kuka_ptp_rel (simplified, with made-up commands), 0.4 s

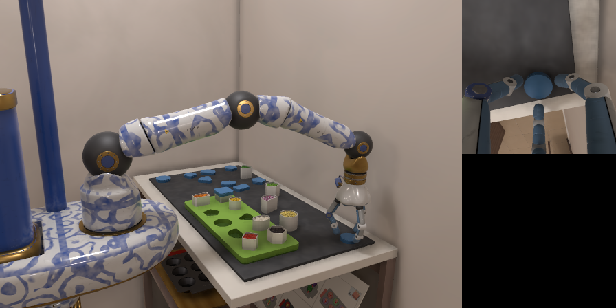R joints 10 68 -14 47 15 67 23, 671 -169 36, 0 0 -100, 71 -71 -1, 54, tips 0 -35 147, 30 17 147, -30 17 146. Torso joints 581. Base. Camera -80 -931 542, 43 86 -27, 90 -44 0

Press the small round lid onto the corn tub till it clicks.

PTP_REL {A1 0.05, A2 0.90, A3 0.12, A4 -0.14, A5 0.06, A6 -0.77, A7 0.00}
